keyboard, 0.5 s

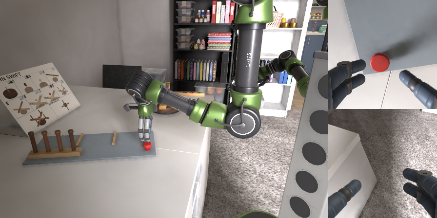R 499 365 1276, -17 71 69, 97 0 24, 59, tips 0 -39 145, 12 37 146, -12 37 146. L -71 435 820, 0 100 1, 16 -1 99, 48, tips 0 33 146, 12 -32 146, -12 -32 146. Base. Camera 511, 0 37 93, 100 1 0

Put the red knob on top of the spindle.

L> a2 f16
